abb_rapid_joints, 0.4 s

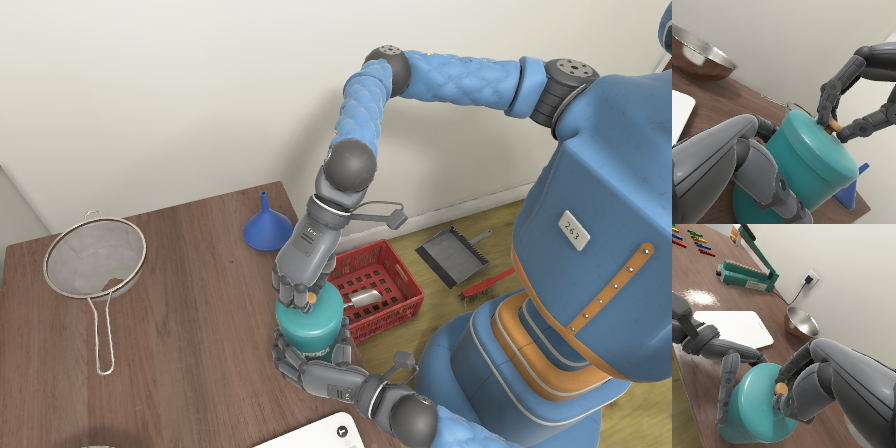R joints 103 34 -87 93 71 -63 36, 640 -101 921, 0 0 -100, 88 47 0, 11, tips 15 31 123, 25 60 125, 6 57 125, -13 52 121. L joints 61 18 -67 75 87 -12 44, 643 -88 828, -8 -96 -26, -100 9 0, 96, tips 17 14 122, 29 -101 124, 6 -101 124, -17 -98 121. Torso joints 242. Camera 749 224 1491, -27 -60 -76, -93 37 4
T_ROB_R: MoveAbsJ [102.6,33.6,-86.8,92.9,71.1,-63.0,35.5], vmax, fine, tool0;
T_ROB_R: g_MoveTo 10.7;
T_ROB_R: Set_thumb [15.1,31.1,123.2];
T_ROB_R: Set_index [24.7,59.9,124.9];
T_ROB_R: Set_middle [5.6,56.7,124.6];
T_ROB_R: Set_ring [-13.0,52.1,121.3];
T_ROB_L: MoveAbsJ [61.5,17.7,-66.7,74.7,87.1,-12.2,44.5], vmax, fine, tool0;
T_ROB_L: g_MoveTo 96.0;
T_ROB_L: Set_thumb [16.8,13.6,121.6];
T_ROB_L: Set_index [28.6,-101.5,124.5];
T_ROB_L: Set_middle [5.6,-100.9,124.3];
T_ROB_L: Set_ring [-17.2,-98.2,120.7];
Set_torso [242.1];

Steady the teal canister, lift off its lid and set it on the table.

T_ROB_R: MoveAbsJ [104.1,32.9,-86.3,93.2,70.0,-66.1,40.1], vmax, fine, tool0;
T_ROB_R: g_MoveTo 0.0;
T_ROB_R: Set_thumb [24.1,72.1,102.2];
T_ROB_R: Set_index [22.7,33.9,112.9];
T_ROB_R: Set_middle [5.6,42.9,117.5];
T_ROB_R: Set_ring [-13.1,52.1,121.3];
T_ROB_L: MoveAbsJ [61.3,17.7,-66.7,74.6,87.2,-12.1,44.1], vmax, fine, tool0;
T_ROB_L: g_MoveTo 83.5;
T_ROB_L: Set_thumb [18.9,-38.2,123.8];
T_ROB_L: Set_index [26.8,-73.8,127.0];
T_ROB_L: Set_middle [5.6,-78.4,122.7];
T_ROB_L: Set_ring [-16.4,-90.1,121.6];
